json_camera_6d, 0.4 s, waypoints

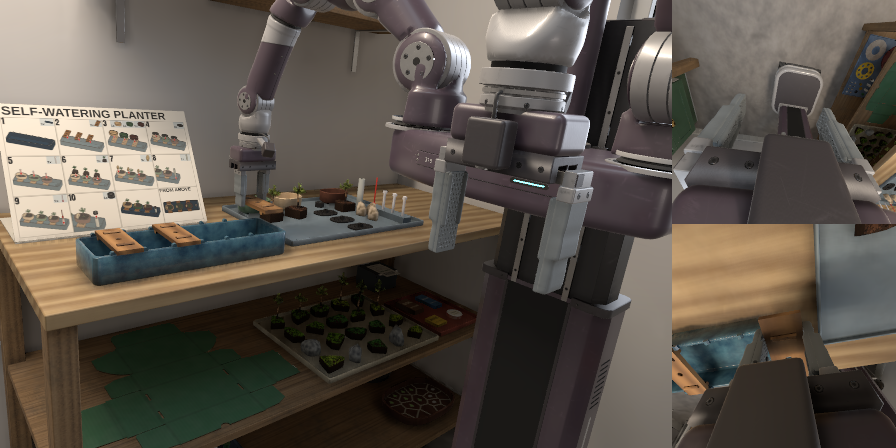R -197 -57 1163, -9 95 28, 76 -11 64, 45. L 134 27 429, -10 96 27, -64 -27 72, 94. Base. Camera 380, 10 -96 -27
{"right": {"position": [-0.197, -0.057, 1.163], "rotation": [-0.643, -0.276, 0.714, 0.760, -0.115, 0.640], "gripper": 0.045}, "left": {"position": [0.134, 0.027, 0.429], "rotation": [-0.759, 0.103, -0.643, -0.644, -0.268, 0.717], "gripper": 0.094}, "base": [0.000, 0.000, 0.000]}

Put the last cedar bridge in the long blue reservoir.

{"right": {"position": [-0.245, -0.043, 1.085], "rotation": [-0.643, -0.274, 0.715, 0.759, -0.106, 0.642], "gripper": 0.039}, "left": {"position": [0.134, 0.027, 0.429], "rotation": [-0.759, 0.103, -0.643, -0.643, -0.270, 0.716], "gripper": 0.094}, "base": [0.000, 0.000, 0.000]}
